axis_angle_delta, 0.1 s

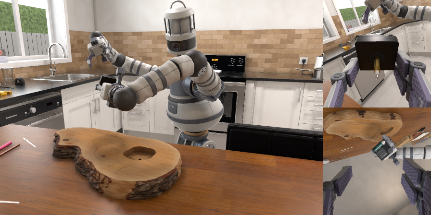R 439 -19 280, 18 88 -43, -86 36 37, 79. L 468 181 190, -5 -100 -2, -96 5 -27, 55. Camera 701 1054 344, -45 -86 -25, -88 47 0

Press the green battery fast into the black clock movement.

right position: -0.1 -0.3 -0.1; rotation: -0.74 0.09 -0.67 0.1; gripper: 11.9
left position: 0.3 2.5 -0.8; rotation: 0.72 -0.66 0.20 10.0; gripper: 4.6
